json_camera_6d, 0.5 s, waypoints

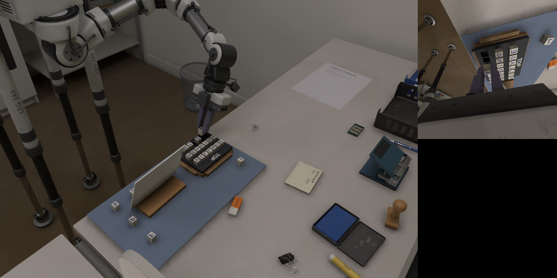R -18 -38 1056, -25 89 38, 76 43 -49, 15. Camera 1494, 1 -76 -65
{"arm": {"position": [-0.018, -0.038, 1.056], "rotation": [0.602, -0.168, 0.780, 0.757, 0.428, -0.493], "gripper": 0.015}}

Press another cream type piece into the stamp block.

{"arm": {"position": [-0.018, -0.024, 1.067], "rotation": [0.609, -0.164, 0.776, 0.751, 0.434, -0.498], "gripper": 0.000}}
